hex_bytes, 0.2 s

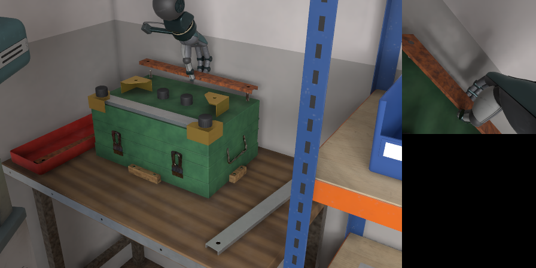R -15 417 1174, 8 100 -5, 54 0 84, 30, tips 16 24 124, 21 69 125, 5 69 125. Base. Camera 634, 0 46 89, 100 1 0

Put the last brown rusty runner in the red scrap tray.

7E97FF710800800800D6B800800800800800800800800800800800800
